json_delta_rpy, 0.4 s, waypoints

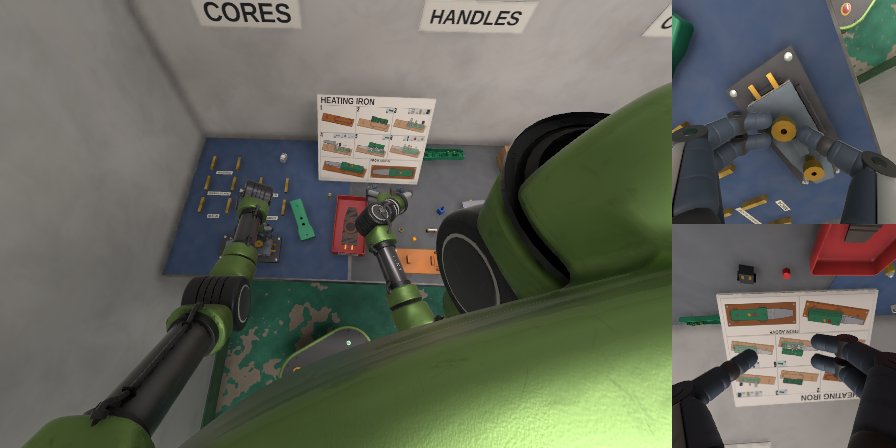R 476 -431 150, 72 -39 -57, 46 89 -3, 53, tips 0 -36 133, 12 35 134, -12 35 134. L 540 20 48, 1 -1 -100, -39 92 -1, 24, tips 0 21 130, 12 -20 131, -12 -20 131. Base. Head -28 63. Camera 89 -31 945, 39 -21 -89, -48 -88 0

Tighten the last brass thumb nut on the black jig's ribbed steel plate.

{"right": {"position": {"x": -0.2, "y": 0.1, "z": 0.2}, "thumb": {"thumb_x": 0.0, "thumb_y": -0.6, "thumb_z": -0.2}, "index": {"index_x": 0.0, "index_y": -0.5, "index_z": -0.2}, "middle": {"middle_x": 0.0, "middle_y": 0.1, "middle_z": -0.8}}, "left": {"position": {"x": 0.6, "y": -0.9, "z": -1.7}, "rotation": {"roll": -0.1, "pitch": 0.2, "yaw": -3.5}, "grip": 0.13, "thumb": {"thumb_x": 0.0, "thumb_y": -0.8, "thumb_z": -0.4}, "index": {"index_x": 0.0, "index_y": 8.0, "index_z": 0.0}, "middle": {"middle_x": 0.0, "middle_y": 7.9, "middle_z": 0.0}}}
